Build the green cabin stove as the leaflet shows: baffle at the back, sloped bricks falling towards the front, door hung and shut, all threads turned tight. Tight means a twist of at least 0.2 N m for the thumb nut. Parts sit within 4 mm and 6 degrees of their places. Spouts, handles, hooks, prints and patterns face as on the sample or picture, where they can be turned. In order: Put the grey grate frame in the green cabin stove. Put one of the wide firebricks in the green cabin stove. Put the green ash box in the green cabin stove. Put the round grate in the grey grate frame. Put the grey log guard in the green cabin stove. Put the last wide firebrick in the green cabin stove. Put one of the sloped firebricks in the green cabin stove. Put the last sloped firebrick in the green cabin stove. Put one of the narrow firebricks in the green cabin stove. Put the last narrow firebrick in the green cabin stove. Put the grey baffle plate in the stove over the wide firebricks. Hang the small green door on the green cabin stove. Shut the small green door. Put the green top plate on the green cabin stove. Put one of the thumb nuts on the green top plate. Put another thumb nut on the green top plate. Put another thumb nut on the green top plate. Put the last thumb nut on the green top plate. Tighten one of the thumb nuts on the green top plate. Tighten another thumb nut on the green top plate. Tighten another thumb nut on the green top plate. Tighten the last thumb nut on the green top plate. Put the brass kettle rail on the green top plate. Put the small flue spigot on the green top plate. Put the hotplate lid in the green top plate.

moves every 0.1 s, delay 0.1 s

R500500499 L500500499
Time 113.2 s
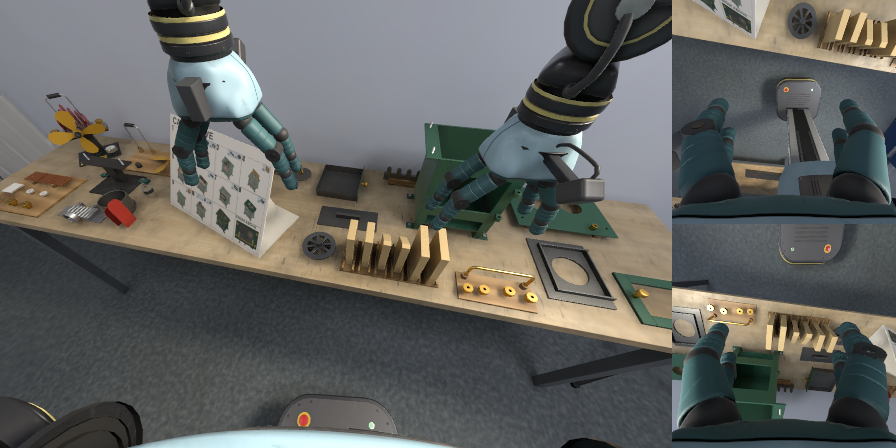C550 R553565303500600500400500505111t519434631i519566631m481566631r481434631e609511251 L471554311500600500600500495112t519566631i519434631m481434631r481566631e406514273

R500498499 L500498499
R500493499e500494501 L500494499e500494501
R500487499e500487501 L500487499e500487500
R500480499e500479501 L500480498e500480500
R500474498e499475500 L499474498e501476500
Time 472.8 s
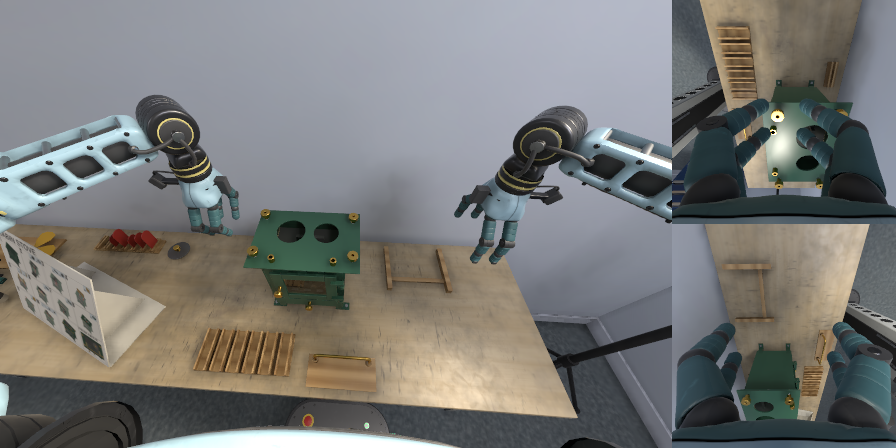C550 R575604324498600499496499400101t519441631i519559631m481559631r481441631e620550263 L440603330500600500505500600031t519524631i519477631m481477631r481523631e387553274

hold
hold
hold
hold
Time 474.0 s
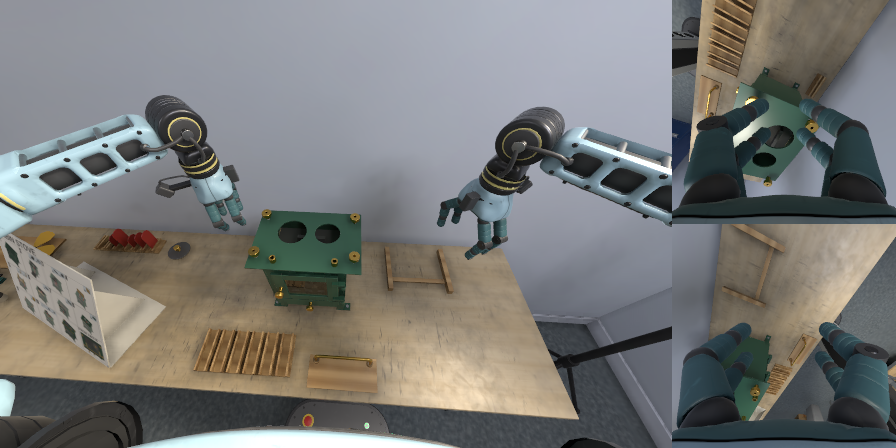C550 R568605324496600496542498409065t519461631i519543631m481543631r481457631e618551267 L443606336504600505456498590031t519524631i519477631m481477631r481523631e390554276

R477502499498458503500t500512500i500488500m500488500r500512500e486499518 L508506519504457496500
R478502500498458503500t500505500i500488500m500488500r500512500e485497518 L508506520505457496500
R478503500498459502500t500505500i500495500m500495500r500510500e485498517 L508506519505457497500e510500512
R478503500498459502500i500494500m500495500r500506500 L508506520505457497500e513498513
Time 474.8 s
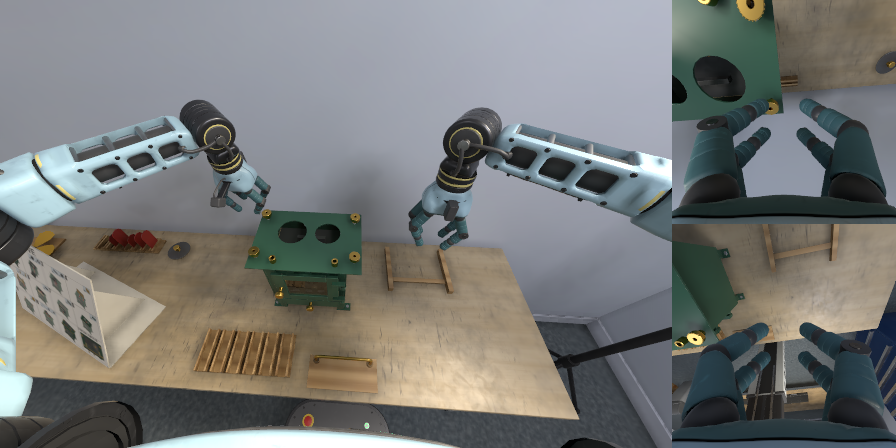C550 R552607324500599488599498487028t519478631i519522631m481523631r481477631e608551278 L448610352499598518400498507031t519524631i519477631m481477631r481523631e398555284

R478503499497458500500 L508506518506460500500
R478503499498459500500 L506510514505468500500
R477503499498459499500 L505513510504476500500
R477503499498459499500 L502511505502486500500
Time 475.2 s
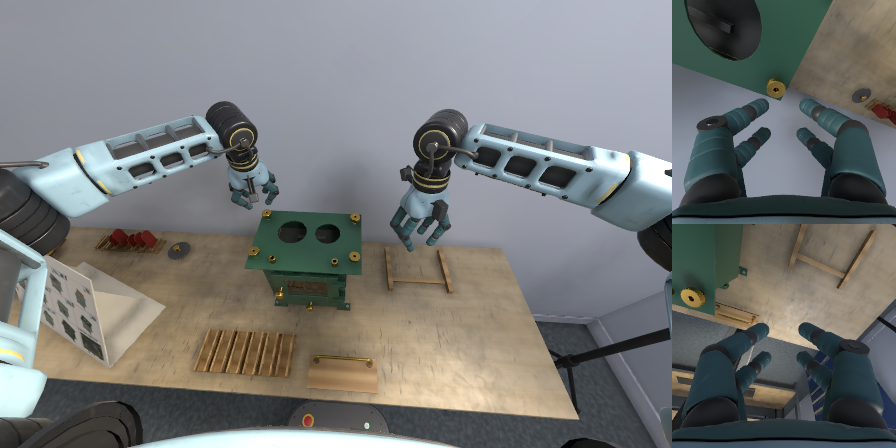C550 R544608324507599486593499536030t519477631i519523631m481523631r481477631e601552284 L451613358490597522408499461031t519524631i519477631m481477631r481523631e405556289

R476502499498458498500
R477502499498458498500
R477503499498459498500
R477503499499459498500
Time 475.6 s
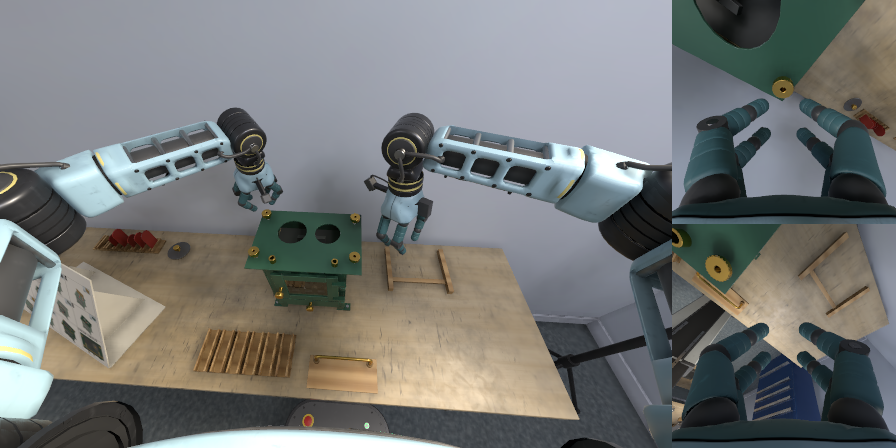C550 R537609324514598489569499572030t519477631i519523631m481523631r481477631e593552289 L451616360487597522413500450031t519524631i519477631m481477631r481523631e407557290

R478503499499459498500
R478503499499459498500
R478503499499459498500e480497507
R478503498500458498500e481494506
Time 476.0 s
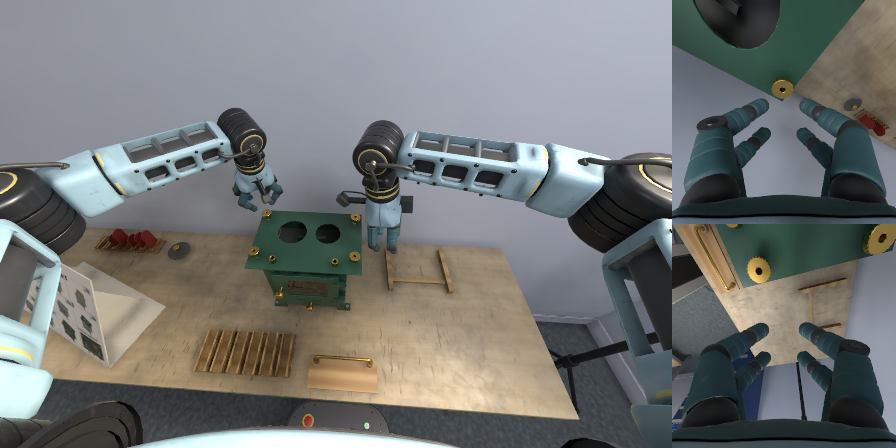C550 R529611324521598496520499598030t519477631i519523631m481523631r481477631e585552292 L451616360487597522413500450031t519524631i519477631m481477631r481523631e407557290

R478502498500458498500e483496505
R479502498500460498500e485497504
R481504499500463498500
R485508499501470499500
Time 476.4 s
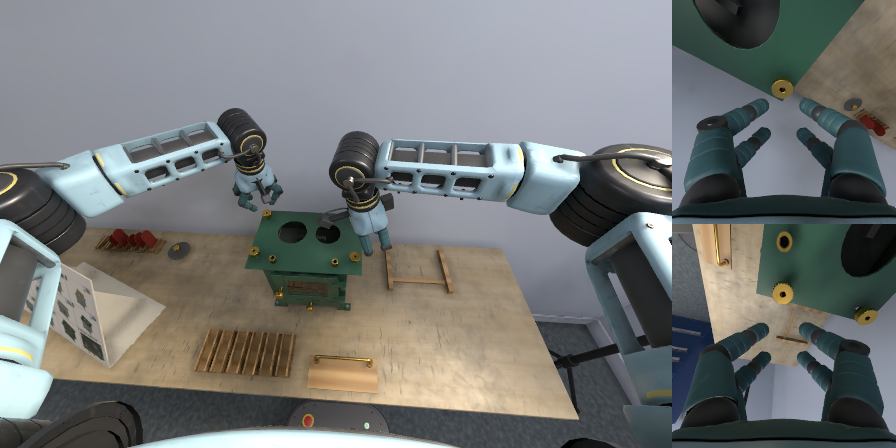C550 R521612325523597507471500596030t519477631i519523631m481523631r481477631e580550294 L451616360487597522413500450031t519524631i519477631m481477631r481523631e407557291

R489512499501478499500
R494510498500487500500
hold
hold
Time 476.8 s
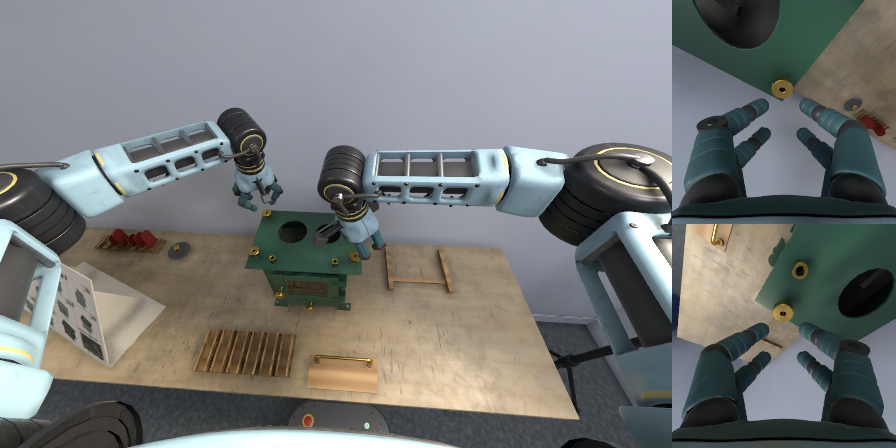C550 R516615325522597515444500583030t519477631i519523631m481523631r481477631e577551294 L451616360487597522413500450031t519524631i519477631m481477631r481523631e407557291

hold
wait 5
R502499499 L502499499
hold
R502500499
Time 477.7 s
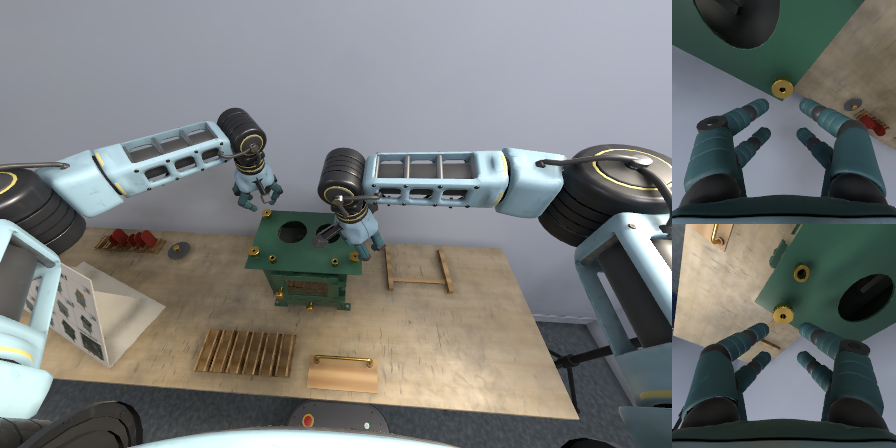C550 R516615325521597514443500582030t519477631i519523631m481523631r481477631e577551294 L451616360487597522413500450031t519524631i519477631m481477631r481523631e407557291

hold
hold
L501499498
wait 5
R501500499500496500500 L502505499500503500500
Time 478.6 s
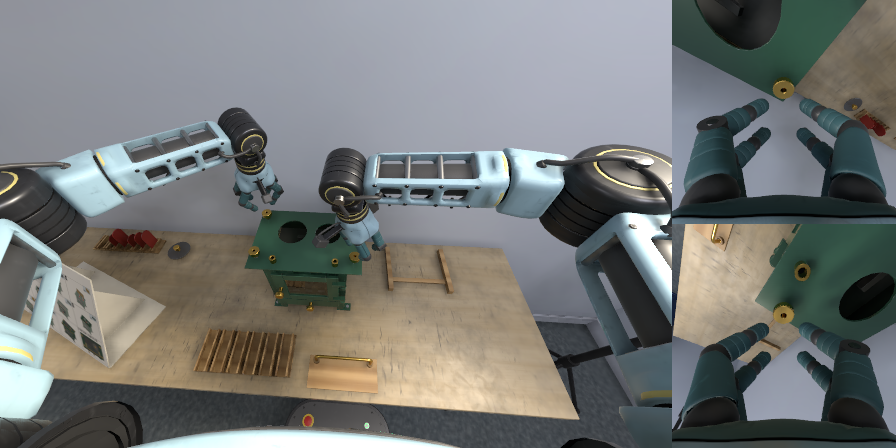C550 R516616325521597514443500582030t519477631i519523631m481523631r481477631e577551294 L452616360487597522413500450031t519524631i519477631m481477631r481523631e407557291

R500502499500491500500 L502510499500507500500
R500503500500486500500 L502514498500508500500
R499504500500482500500 L502515498501506500500
R499505500501480500500 L502514498
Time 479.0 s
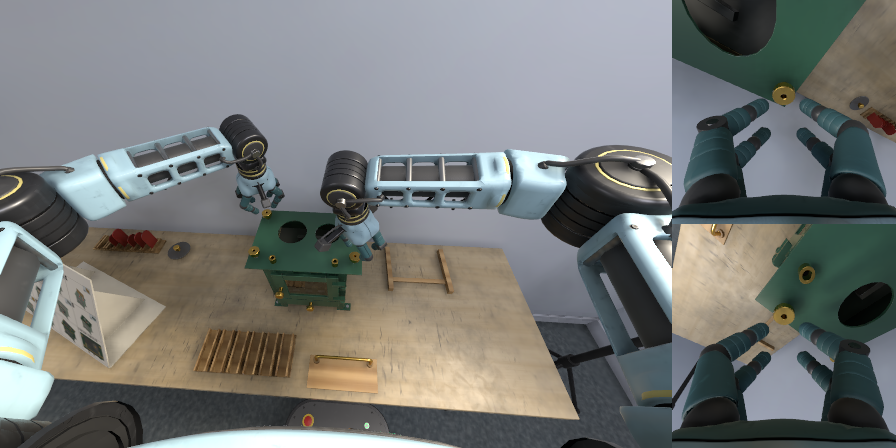C550 R516616325520597517434500575030t519477631i519523631m481523631r481477631e578551294 L452619360489597523410500456031t519524631i519477631m481477631r481523631e407558290

R499505500501479500500 L501513499
R499505500500480500500 L501508499500501500500
R499505500500481500500
R499506500500484500500
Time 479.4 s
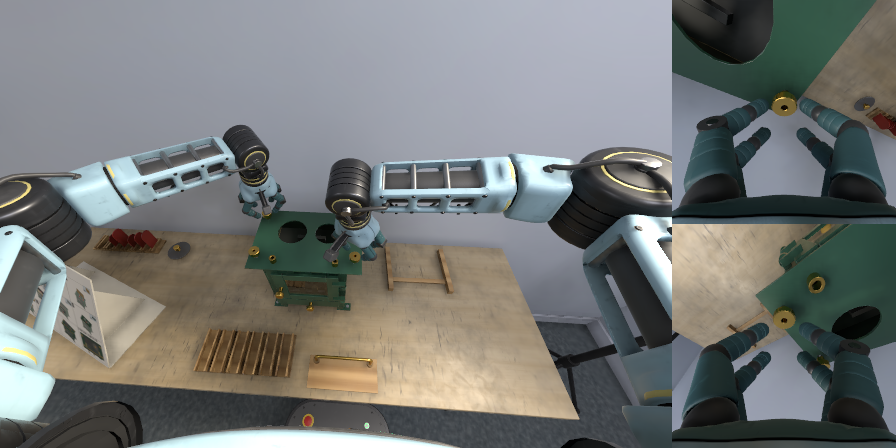C550 R515618326515597521418500557030t519477631i519523631m481523631r481477631e580551294 L452623360489597524409500458031t519524631i519477631m481477631r481523631e407560290

R500508500500487500500
R500511499
R501512499500496500500
R501509499
